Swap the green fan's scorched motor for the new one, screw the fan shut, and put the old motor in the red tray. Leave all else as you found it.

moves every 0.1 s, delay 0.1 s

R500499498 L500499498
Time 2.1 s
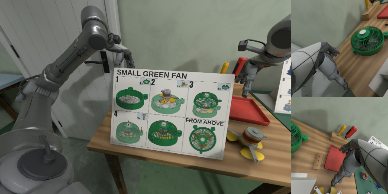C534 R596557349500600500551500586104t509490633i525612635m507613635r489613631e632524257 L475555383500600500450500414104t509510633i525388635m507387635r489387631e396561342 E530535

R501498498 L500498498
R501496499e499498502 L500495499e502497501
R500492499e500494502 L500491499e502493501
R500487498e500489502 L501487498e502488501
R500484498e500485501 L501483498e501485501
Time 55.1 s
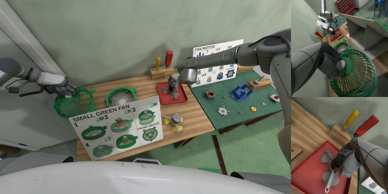C555 R550666384501600499474501597043t514521634i525578635m506583635r489575631e601551322 L396626340500600500404500474029t515473634i525427636m507428635r489434631e350578251 E505556

Rt502541485 Lt497463485
R501501498t501536489i498479495m500487497 Lt497463485
Rt500516497i499491498m500494499r500498500 Lt497463485
R501500498t500499500i499500500m499500500r499500500 Lt497463485
Ri499501500m500501500 Lt497463485
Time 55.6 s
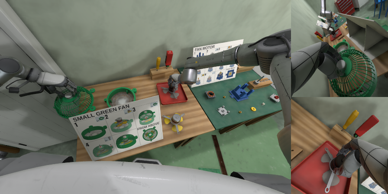C555 R550666385501600499474501597045t514520634i526578635m506583635r489576631e601551322 L396626340500600500404500474029t515473634i525427636m507428635r489434631e350578251 E505556

R501499498i499501500r500501500 Lt497463485
R501498498t500501500i500501500m500501500r500502500 Lt497463485
R501497498t500499500i500502500m500502500r500503500 Lt497463485
R501495498t499495500i500506500m500506500r500508500 Lt497463485
R501491498t499491500i500510500m500509500r500511500 Lt497463485
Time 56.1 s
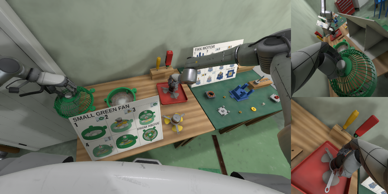C555 R550666384501600499474501597049t513518634i525581635m506586636r488579631e601550322 L396626340500600500404500474029t515473634i525427636m507428635r489434631e350578251 E505556

R501481498t499491500i500511500m500510500r500513500 Lt497463485
R501470498t499492500i500509500m500508500r500511500 Lt497463485
R500460491500503500500t499496500m500504500 Lt497463485
R500455480500507500500i500502500m500501500 Lt497463485
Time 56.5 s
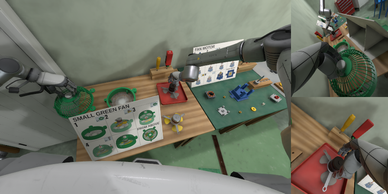C555 R550657384501600499475501597072t512508634i525594636m506597636r488594631e604542320 L396626340500600500404500474029t515473634i525427636m507428635r489434631e350578251 E505556

R499461465500513500500m500499500e518475488 Lt497463485
R499473454499517500500m500498500e516485489 Lt497463485
R499486448499520500500m500497500e511498493 Lt497463485
R499493448500520500500e505504497 Lt497463485
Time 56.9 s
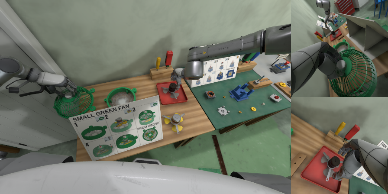C555 R549643370500600499494501600073t511507634i525595636m506597636r488595631e612535316 L396626340500600500404500474029t515473634i525427636m507428635r489434631e350578252 E505556

R498497448500520500500 Lt497463485
R498500448500520499500 Lt497463485
R498500448499521499500 Lt497463485
R499501447499521499500 Lt497463485
